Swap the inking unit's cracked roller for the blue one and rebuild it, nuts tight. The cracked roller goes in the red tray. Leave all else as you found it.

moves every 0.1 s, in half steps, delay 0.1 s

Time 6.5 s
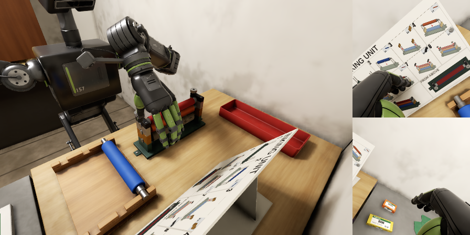C537 R386546295523595479551470420096t515488623i521606624m504606625r487607622l472604602e300536355 L489571330500600499433501574096t515512623i521394624m504394625r487393622l472396602e493558414

R496460489479508470500e477528513
R499458494478506469500e478530510
R502454499475502468500e480532509
R503450505474498466500e478536510
R505448513476496465500e482538505
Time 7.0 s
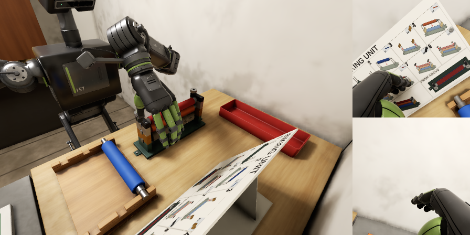C537 R387533291549576458533439428096t515488623i521606624m504606625r487607622l472604602e293545359 L489572330500600500432500574096t515512623i521394624m504394625r487393622l472396602e493558414

R509446520474492466500e485538502
R516444516455482477500e489546492
R522446502427478499500e500552475
R526456490408482519500e508548466
R530466488397490529500e517542461
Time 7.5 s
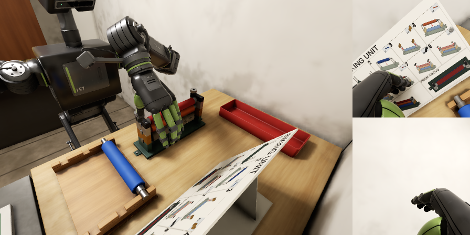C537 R391519292565546440531411466096t515488623i521606624m504606625r487607622l472604602e291554357 L488571330500600499432501574096t515512623i521394624m504394625r487393622l472396602e493558414

R535474497394496531500e521542459
R542480509391498530500e525536459
R549486523387498528500
R553494534384498525500
R558504550382498522500
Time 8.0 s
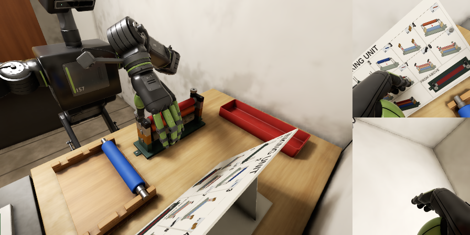C537 R402512293563489423555436553096t515488623i521606624m504606625r487607622l472604602e297565346 L489572330500600499432501574096t515512623i521394624m504394625r487393622l472396602e493558414

R562518562381498516500
R565532576379494512500
R565548589377490509500e544522460
R565562606376482507500e546512463 Le497498499
R560570617381474508500e549502464
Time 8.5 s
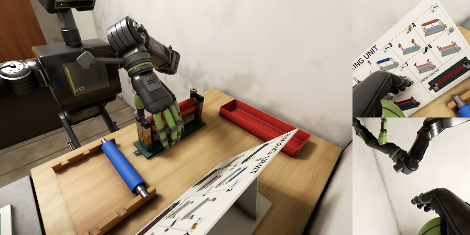C537 R420519315570433475553527580096t515488623i521606624m504606625r487607622l472604602e307572335 L489571330500600499432501574096t515512623i521394624m504394625r487393622l472396602e493558414

R552574615390472513500e546492468 Le498498496
R544582604399472515500e545482473 Le498498496
R532590587401472516500e542476477 Le498502496
R523596567403472519500e539472480
R514598545404470521500e540464482
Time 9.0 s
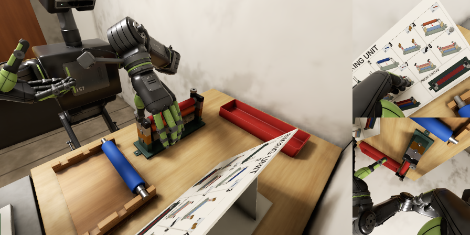C537 R431542344572458555531591529096t515488623i521606624m504606625r487607622l472604602e319570327 L489572330500600499432501574096t515512623i521394624m504394625r487393622l472396602e493558414

R506596524408470524500e538458486
R497586504412474526500e535456490
R491576487416476526500e533458493
R485566472420478528500e526456497
R479552459425480530500e525454500
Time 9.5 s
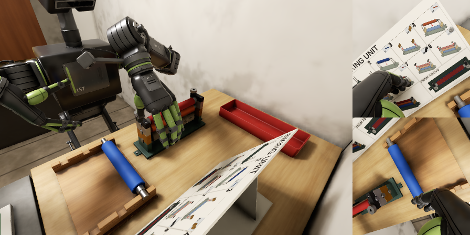C537 R430569347554531578511589456096t515488623i521606624m504606625r487607622l472604602e328559324 L489572330500600499432501574096t515512623i521394624m504394625r487393622l472396602e493558414

R476536449428484531500e524454503
R474520444435488531500e521456505
R471508443440490531500e517458506
R471496443445492528500e514462508
R470488446451496527500e510464510
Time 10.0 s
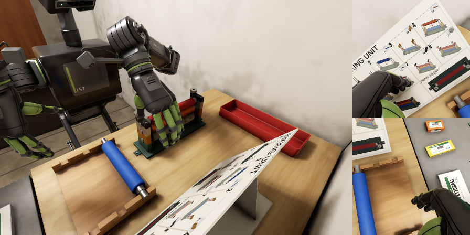C537 R421579328525587543500544410096t515488623i521606624m504606625r487607622l472604602e334545325 L489572330500600499432501574096t515512623i521394624m504394625r487393622l472396602e493558414

R471480452456498524500e510468510
R472476458460500522500e508472510
R475476463465502519500e506474511
R479476470471502518500e505476509
R481476478476502515500e504482507
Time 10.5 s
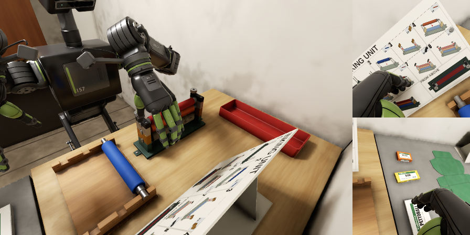C537 R413574315506599511494511401096t515488623i521606624m504606625r487607622l472604602e336538328 L489572330500600500432501574096t515512623i521394624m504394625r487393622l472396602e493558414

R484478484481502511500e503486505
R490484490488500507500e500490504
R495490496493500504500
hold
R499498503
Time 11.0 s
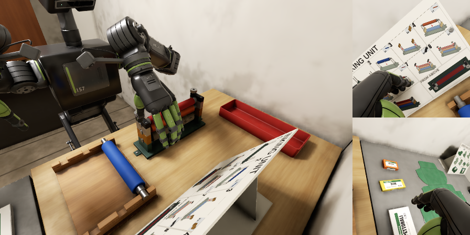C537 R410570312500600500493500400096t515488623i521606624m504606625r487607622l472604602e336535329 L489572330500600499433501574096t515512623i521394624m504394625r487393622l472396602e493558414

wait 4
R500496504
R500494504
hold
R500496504
hold
hold
R509498511498502501500t500503501i500499500m500499500r500499500l500499500 L503498514500502500500t500499500i500501500m500501500r500501500l500501500
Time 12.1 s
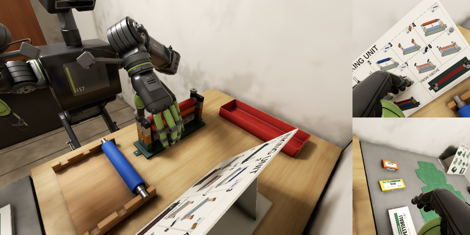C537 R410570312500600500493500400096t515488623i521606624m504606625r487607622l472604602e336535329 L489572330500600499432501574096t515512623i521394624m504394625r487393622l472396602e493558414

R518500520498504501500t500513503i500494502m500496500r500496500l500498501e522478506 L508498527500504500500i500501500m500501500r500503500l500502501
R534502532500508500500t500512503i500494502m500496500l500498501e534458516 L517500543500506500500t500481504i500510503m500508500r500503500e535498538
R544500542500510500500t501530503i499483504m500489501r500495500l500497502e548446524 L523500558500508500500t500495501i500505501m500505500r500505500l500502501e545496553
R549500548500512500500t500503501i500497501m500498501e560452522 L526500568500510500500t500498500i500502500m500499500l500503502e546506559
R550500550500514500500t500516500i500492501m500495500r500495500l500496502e564458522 L529502573500510500500t500494500i500504500m500499500r500505500l500504502
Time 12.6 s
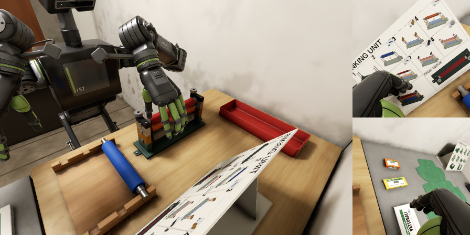C537 R419571320500600500486500401069t516511628i521593628m504598626r488601622l472601604e347525333 L493572342501600499437501578087t515503625i521403627m504399625r488399622l472399604e502559425

R552502549500514500500t499486497i500507498m500499499e569464521 L527502574501510502500t500500499i500496499m500504500l501500500
R552502549500512500500t500488497i500504498m500497499r500495500l500498501e570464528 L527500574501512502500t500498499i500501498m500505500r500505500l500501501
R550502550500512500500t500488498i500504498m500497500e570470528 L527500574500512500500t500501499m500505500r500504500l500504502
R550502550500514500500t500498499i500499499m500495500r500495500l501495502e571474529 L527500574500512500500t500497500i500505498m500505500r500505500l500507503
R550504550500512500500t500502499i500497499l500498501e570472539 L527500574501510502500t500497500i500502499m500505500r500504500
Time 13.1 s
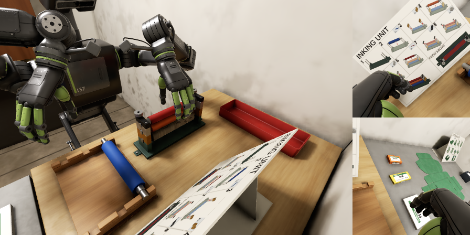C537 R433572333500600500473500404080t515500625i521596626m504593625r488594622l472596606e365516341 L501573361501600499446501584079t515500624i521407625m504404625r488406622l472406607e512564443

R552504549500512500500i500496500m500495500r500495500l500494502e568474545 L529500573501510502500t500494500i500505500m500505500r500505500l500504501
R550502550500514500500t500504500i500495500m500496500e568484540 L527502574500512500500t500496500m500505500r500504500
R549502548502514499500t500506500i500495500m500495500r500495500l500494502e567494534 L526500572500512500500t500495500i500506500m500505500r500505500l499502500
R549502548502512499500i500496500m500496500r500496500 L526500572503510501500t500496500m500505500r500504500
R548502546500512500500t500505500i500495500m500495500r500495500l500495501 L525500571503510501500t500492500i500504500m500502500r500506500l499501499
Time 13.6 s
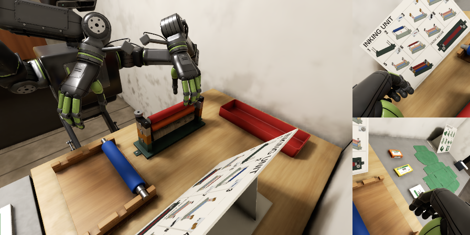C537 R447573346500600500462500408066t515506624i521589625m504586625r488587622l472589609e384512351 L509574381500600499454501589064t515493624i521415625m504412625r488413622l473416610e517568463

R548504546500512500500t500505500i500495500m500496500r500496500 L526502572500512500500t501471496i500514499m500508499l499500499
R548504546500512500500t500505500i500495500m500495500r500495500l500496500 L526500572500512500500t500495500i500505500m500505500r500505500l499498498
R549502548500514500500t500504500i500495500m500496500r500496500l500497500 L526500572500510500500i500501500m500505500r500504500
R548502546499514498500t500504500i500495500m500495500r500495500l500497500e565530526 L524500572500510500500t500499500i500503500r500506500l500504498
R547502545501512497500t500504500i500495500m500496500r500496500l500497500e565544514 L524502569501512502500t501481496i500511498m500504499
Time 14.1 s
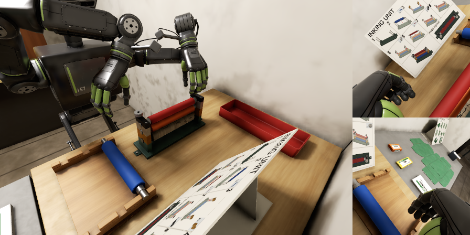C537 R461574359499600499450499413052t515513624i521581625m504579625r488580622l472582610e401516360 L516575400500600499463501593045t515482624i521423625m504419625r488421622l472417609e517572483

R544504542502512499500t500504500i500495500m500496500r500496500l500497500e563546515 L522500565503510501500t500500501i500502500m500505500r500503500l500505500
R535504533500510500500t500504500i500496500l500497500e549530526 L517498548502508499500i500498501
R525502525500506500500t501513498i500493499m500496499r500498500l500497500e533514530 L509498534t499510502m500503501r500502500l500502500
R514500517500504500500t502531492i500484497m500491498e520504528 L505498522500504500500
R509498511499504498500t500508499i500495499m500497499e514502522 L502498517
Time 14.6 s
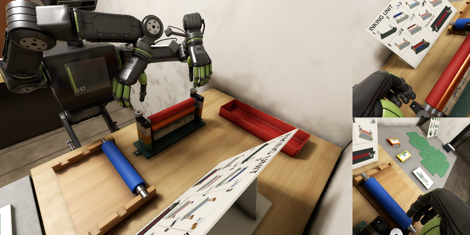C537 R470575367499600500444499417034t516524623i521572625m504573625r488576622l472578610e411523365 L521575412500600500469500595040t515480625i521425625m504425625r488425622l472423609e514572494

R504498507t499489502i500505501m500503501e508502514
L499498503
hold
hold
hold
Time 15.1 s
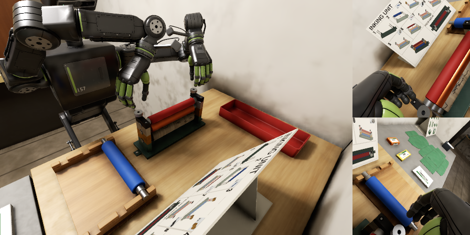C537 R471576368500600499443499418039t515520624i521574625m504574625r488575622l472577610e413523368 L521575414500600500470500595040t515481625i521425625m504425626r488425622l473423609e513572497

hold
R496498497 L496496500
R494498497
L495496498
hold
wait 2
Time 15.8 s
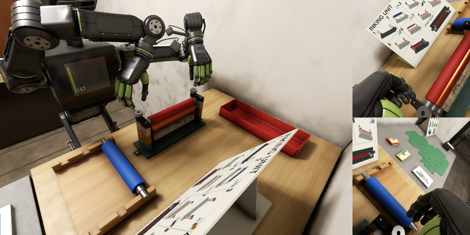C537 R471576368500600499443499418039t515520624i521574625m504574625r488575622l472577610e413523367 L521575413500600500470500595040t515481625i521425625m504425626r488425622l473423609e514572496

R496514502 L494510501i500501500
R495530503t500501500r500499500l500499500e509522484 L491522500t500498500m500501500r500501500l500501500
R495538503m500499500e512530477 L493528499t500499500i500501500
R496536500r500498500l500498500e512528480 L495528498t500498500r500502500l500502500
R496534502t501510498i500495499m500497499e510524485 L496526500i500502500m500502500
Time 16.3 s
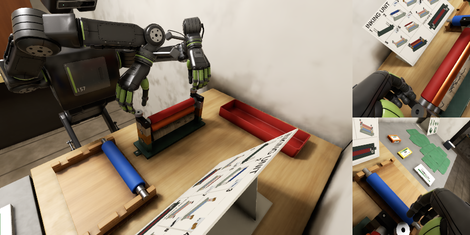C537 R471583368500600499443499418038t515520624i521574625m504574625r488574622l472576610e414528363 L520581413500600500470500595038t515479625i521426625m504426626r488427622l472424609e512573499

R496528502t500501500i501500500m500499500e509524488 L496520502
R497514499t501513498i500493499m500496499 L496512502i500501500
R497504499t500496501i500501500m500500501 L497502499
hold
Rt500495501i500497501m500495500r500494500l501495500 Lt500494500i500506500m500506500r500506500l500506500
